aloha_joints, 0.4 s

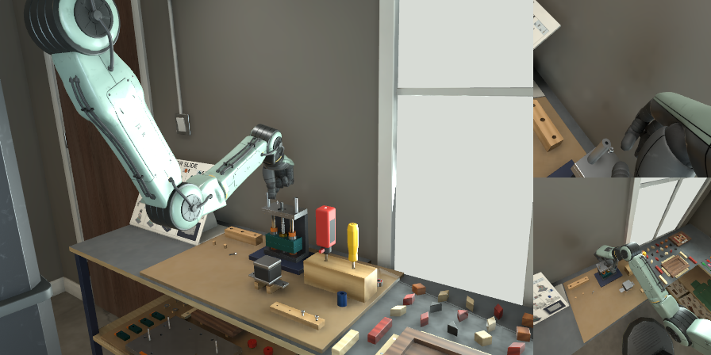R joints -10 19 91 17 -67 -19, 701 187 224, 13 11 -99, 86 47 16, 8, tips 22 37 129, 24 76 131, 8 52 89, -13 48 79. Torso joints 803. Base. Camera -233 -786 641, 66 71 -26, 72 -69 -6
[-0.172, 0.336, 1.594, 0.288, -1.170, -0.327, 0.07, 0.022, 0.037, 0.129, 0.024, 0.076, 0.131, 0.008, 0.052, 0.089, -0.013, 0.048, 0.079, 0.803, 0.000, 0.000, 0.000]

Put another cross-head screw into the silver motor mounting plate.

[-0.082, 0.142, 1.877, 0.269, -1.278, -0.305, 0.07, 0.022, 0.037, 0.129, 0.023, 0.076, 0.131, 0.008, 0.053, 0.089, -0.013, 0.048, 0.079, 0.803, 0.000, 0.000, 0.000]
